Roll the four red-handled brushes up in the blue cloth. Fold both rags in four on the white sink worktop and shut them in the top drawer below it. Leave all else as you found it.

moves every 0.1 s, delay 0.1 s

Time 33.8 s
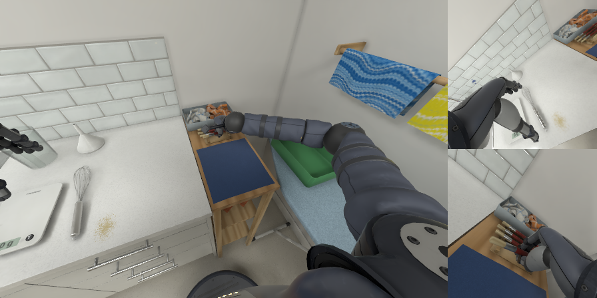C546 R495620390492597522467477592000t515541624i524550625m506549625r490541559l479540554e582572327 L402560294500600500535500406096t515512623i521394624m504394625r487393622l472396602e364549217 E480546

R504501488t501504499
R504500487498500499500
R504501486t501505499
R505500485498500500500
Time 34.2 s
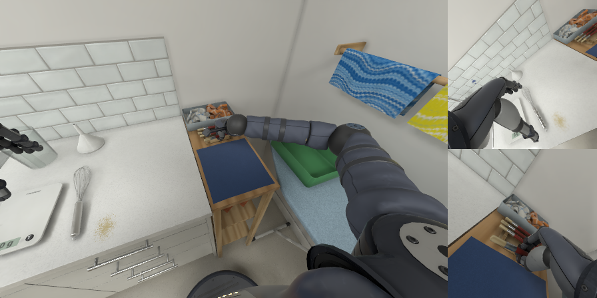C546 R496621385493598519467479592000t515541624i524550625m506549625r490541559l479540554e584572326 L402560294500600500535500406096t515512623i521394624m504394625r487393622l472396602e364549217 E480546

R506501484497500499500
R506501484497500499500i499497499
R505502483497500499500r500501499
R505502483496500499500e506496498
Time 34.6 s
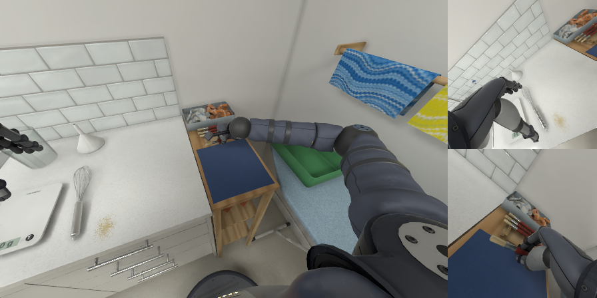C546 R499621378494599516467483593000t515541624i524550625m506549625r490541559l479540554e587572325 L402560294500600500535500406096t515512623i521394624m504394625r487393622l472396602e364549217 E480546

R506502483496500498500t501505498m500497499e506495498
R507502483496500498500l500501499e507497497
R506502483496500499500t501506498e506498497
R506503484496500499500
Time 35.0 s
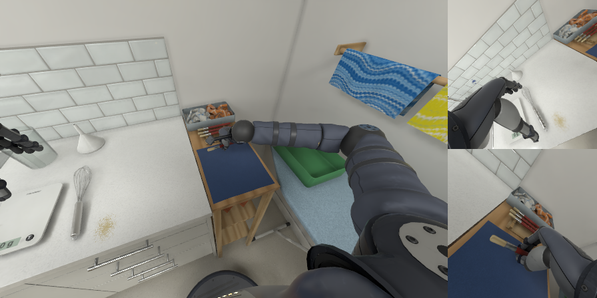C546 R501622370496599510466489594000t515541624i524550625m506549625r490542558l479541553e590570324 L402560294500600500535500406096t515512623i521394624m504394625r487393622l472396602e364549217 E480546

R505502484496500499500r499500499
R505502484496500498500
R505502486497500498500r500501499l500500499
R505502487497500499500
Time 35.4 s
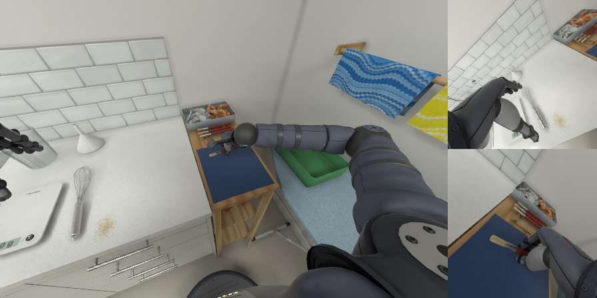C546 R504623363498600505466495594000t515541624i524550625m506549625r490542558l478541552e593570322 L402560294500600500535500406096t515512623i521394624m504394625r487393622l472396602e364549217 E480546

R505502488497500499500t501507498i499496499
R504503489497500499500r500500499
R503505491m500497498
R502506493498500500500m500496498
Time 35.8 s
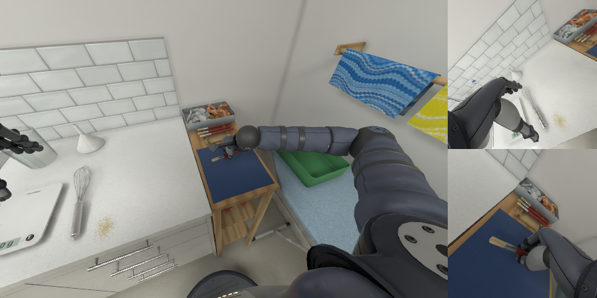C546 R506625358499600501466499594000t515541624i524550626m506549625r490543557l478541552e594570321 L402560294500600500535500406096t515512623i521394624m504394625r487393622l472396602e364549217 E480546

R502507494t501508497
R501506496l500501499
hold
R500500500
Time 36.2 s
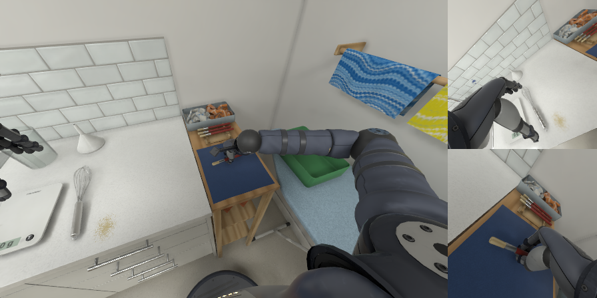C546 R506627356499600500466500594000t515541624i524550626m506549625r490543556l478542551e595571321 L402560294500600500535500406096t515512623i521394624m504394625r487393622l472396602e364549217 E480546

Ri499495498
hold
R501500500501500499500
R501501501
hold
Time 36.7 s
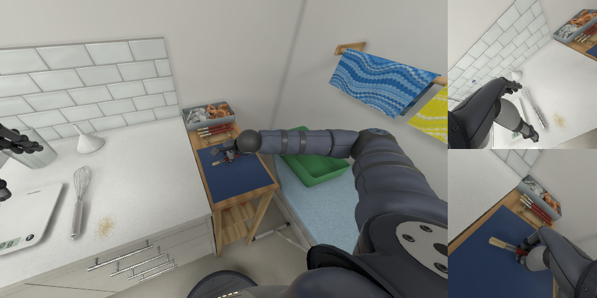C546 R506627356500600500466500594000t515541624i524549625m506549625r490543556l478542551e595571321 L402560294500600500535500406096t515512623i521394624m504394625r487393622l472396602e364549217 E480546

R500502500
hold
R500502500
R500502500
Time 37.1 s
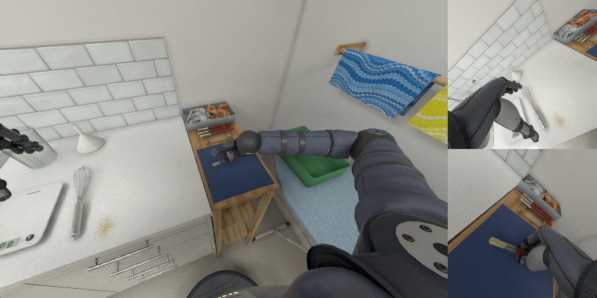C546 R507628356500600500466500594000t515541624i524549625m506549625r490543556l478542551e595572321 L402560294500600500535500406096t515512623i521394624m504394625r487393622l472396602e364549217 E480546

hold
R500502500
hold
R501502499
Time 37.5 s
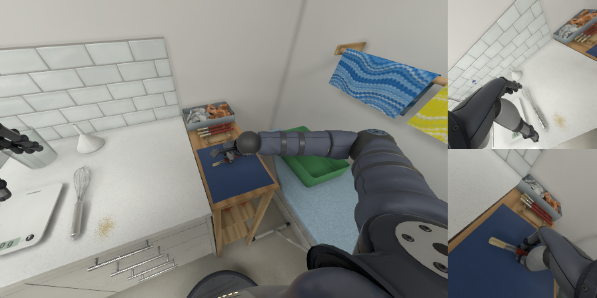C546 R507629357500600500466500594000t515541624i524549625m506549625r490543556l478542551e595572321 L402560294500600500535500406096t515512623i521394624m504394625r487393622l472396602e364549217 E480546

hold
R500502500
R500503500
R500500500
hold
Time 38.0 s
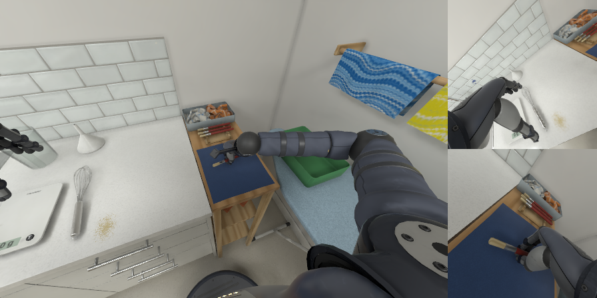C546 R507629357500600501466499594000t515541624i524549625m506549625r490543556l478542551e595572321 L402560294500600500535500406096t515512623i521394624m504394625r487393622l472396602e364549217 E480546

hold
hold
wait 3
Rt501506498i499498499m500499499l501499501
R500499500t500499500i500505501m500505500r500498503l500500503
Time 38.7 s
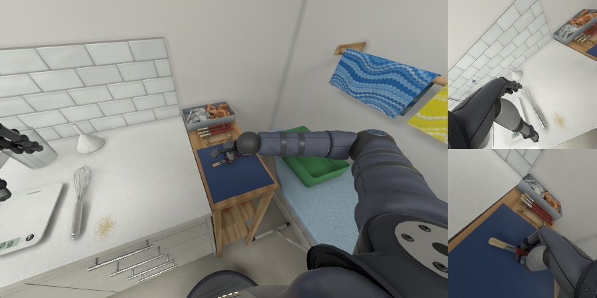C546 R507629356500600500466500594000t515541624i524549625m506549625r490543556l478542551e595572321 L402560294500600500535500406096t515512623i521394624m504394625r487393622l472396602e364549217 E480546

Rt500492500i501511501m500512500r500498505l501498506
R500499500t500490501i500512500m500512501r500499505l501498507
hold
Rr500500502l500499503
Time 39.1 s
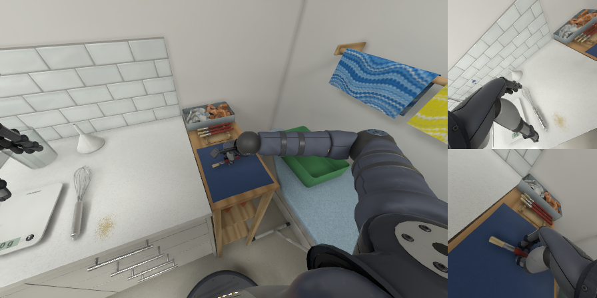C546 R507629356500600500466500594012t515534624i524560626m507561625r490541562l479540558e595572321 L402560294500600500535500406096t515512623i521394624m504394625r487393622l472396602e364549217 E480546

Ri499502500r500500502
Rt500499500r500500502
Rr500500502
Rr500500502
hold
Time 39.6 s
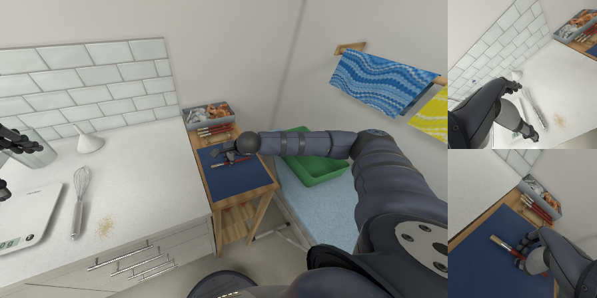C546 R507629356500600500466500594016t515531624i523563625m507562626r490541565l478539560e595572321 L402560294500600500535500406096t515512623i521394624m504394625r487393622l472396602e364549217 E480546

hold
R501491500
R500483500
R500479501
R498480504
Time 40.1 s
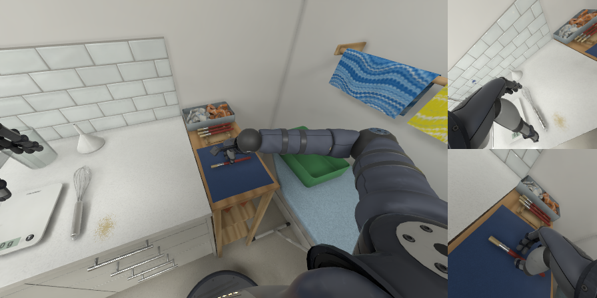C546 R507625356500600500466500594016t515531624i523563625m507562626r490541566l479539560e595571321 L402560294500600500535500406096t515512623i521394624m504394625r487393622l472396602e364549217 E480546

R497484512501499500500
R494489519502499501500
R492493525502500501500
R491496529503500501500
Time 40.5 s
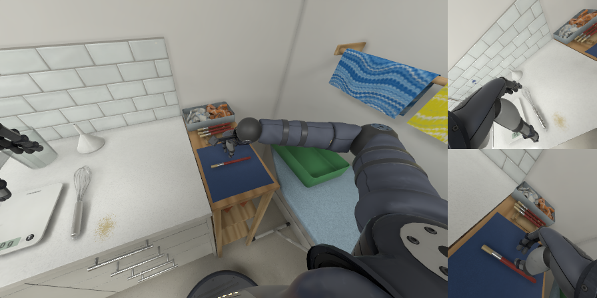C546 R505618361500600502465498594016t515531624i523563625m507562626r490541566l479539560e594568322 L402560294500600500535500406096t515512623i521394624m504394625r487393622l472396602e364549217 E480546

R490497532504500501500e489498507
R490496533504500502500
R490495534504500502500
R490496534504500501500
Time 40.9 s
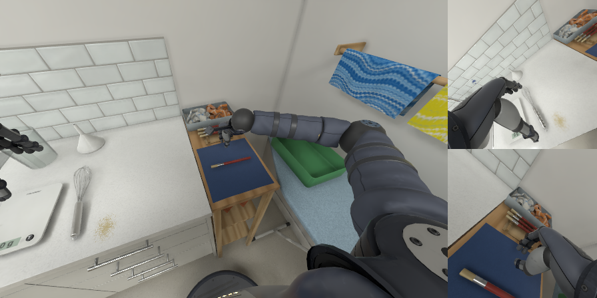C546 R501616375498600506466493594016t515531624i523563625m507562626r490541566l479539560e589568325 L402560294500600500535500406096t515512623i521394624m504394625r487393622l472396602e364549217 E480546

R490497533504500501500
R491498531503500502500
R492501528503500501500
R492505524502500501500e484500506
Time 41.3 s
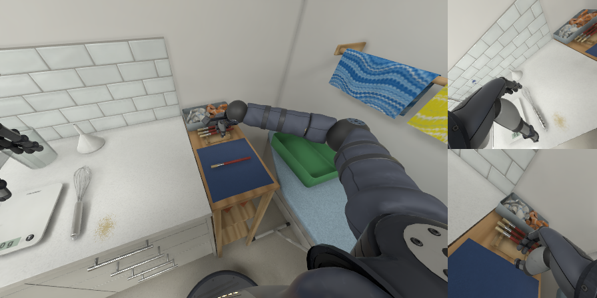C546 R497615389496599511466488593016t515531624i523563625m507562626r490541566l479539560e582569328 L402560294500600500535500406096t515512623i521394624m504394625r487393622l472396602e364549217 E480546

R493511520
R495514516
R496518510
R498517507
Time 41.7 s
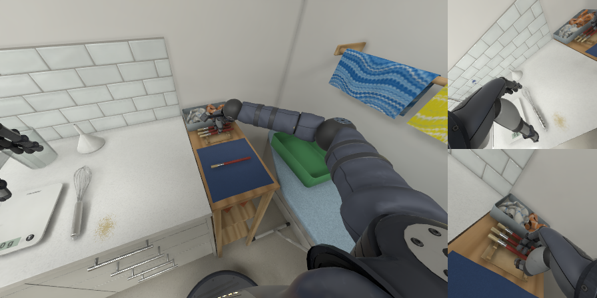C546 R494619398495599512466487593016t515531624i523563625m507562626r490541566l479539560e575570330 L402560294500600500535500406096t515512623i521394624m504394625r487393622l472396602e364549217 E480546

R499511503
hold
Rm500502501
Rm500502501
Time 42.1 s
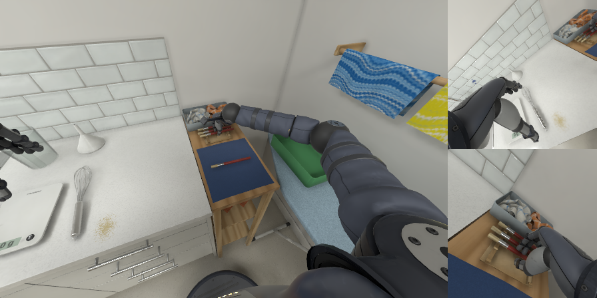C546 R493623401495599513466486593016t515531624i523563625m507561625r490541566l479539560e573572331 L402560294500600500535500406096t515512623i521394624m504394625r487393622l472396602e364549217 E480546

Rm500503501
R501504500
R501506500
R501508501m500503502
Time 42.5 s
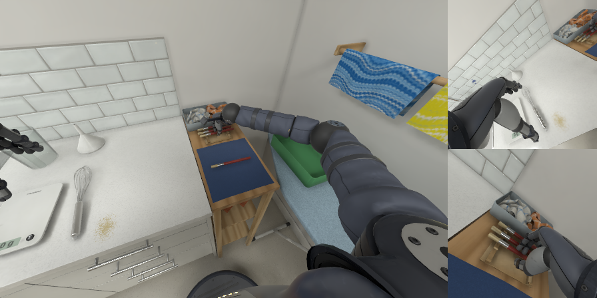C546 R493623401495599513466486593016t515531624i523563625m506561624r490541566l479539560e573572330 L402560294500600500535500406096t515512623i521394624m504394625r487393622l472396602e364549217 E480546

R501509501
R501511500499501499500m500504503
R502513500m500505503
R500501501499499500500m500506504
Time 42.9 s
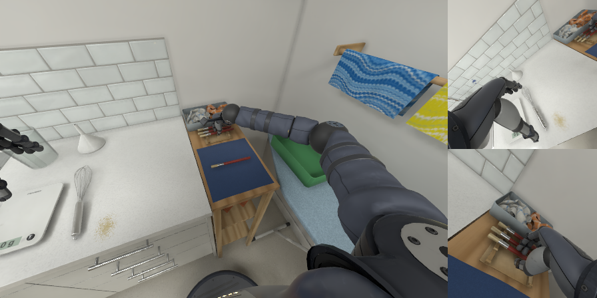C546 R492624401495599514466485593015t515531624i523563625m506560623r490541566l479539560e573573331 L402560295500600500535500406096t515512623i521394624m504394625r487393622l472396602e364549218 E480546

Rm500507505
Rm500505503
Rm500498499
R500498499m500497498
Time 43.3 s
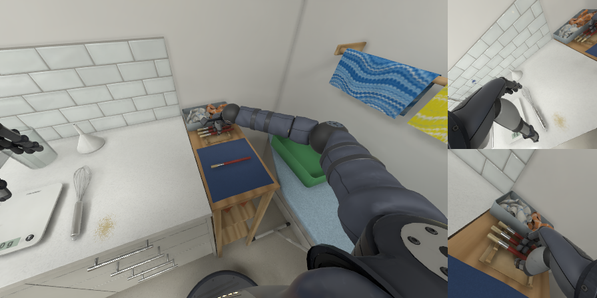C546 R492624401495599513465486593018t515531624i523563625m506566627r490541566l479539560e573573330 L402560294500600500535500406096t515512623i521394624m504394625r487393622l472396602e364549217 E480546

Rm500497498
hold
hold
R500501500
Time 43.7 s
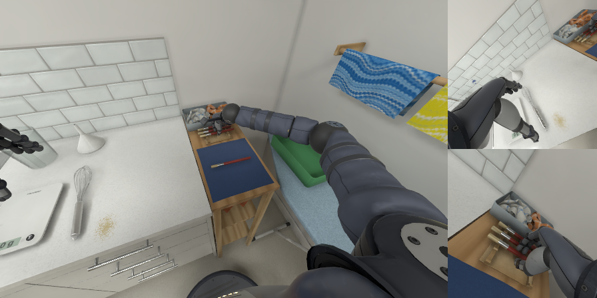C546 R492624401495599513465486593017t515531624i523563625m506563625r490541566l479539560e573573330 L402560294500600500535500406096t515512623i521394624m504394625r487393622l472396602e364549217 E480546

R500502500500501500500
R500503500
R500504500
R501504500
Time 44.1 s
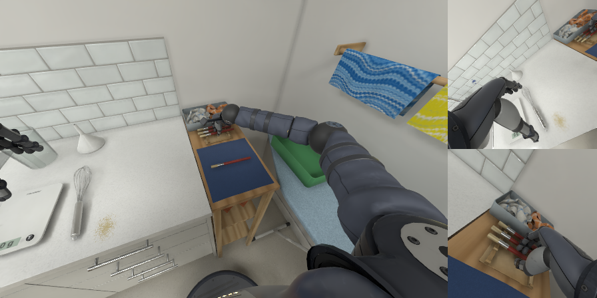C546 R492625401495599513466486593017t515531624i523563625m506563625r490541566l479539560e572573330 L402560294500600500535500406096t515512623i521394624m504394625r487393622l472396602e364549217 E480546

R501504500500501500500
R501503500
hold
hold
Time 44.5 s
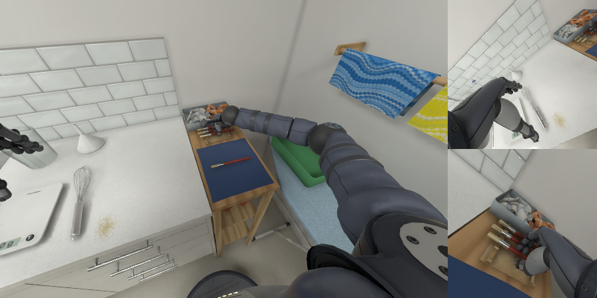C546 R493626401495599513467486593017t515531624i523563625m506563625r490541566l479539560e572574330 L402560294500600500535500406096t515512623i521394624m504394625r487393622l472396602e364549217 E480546

hold
R500502502t500505500i500495500m500496500
R499502503
Rt500505500i500495500m500496500
R500503501t500501500i500494500m500496500
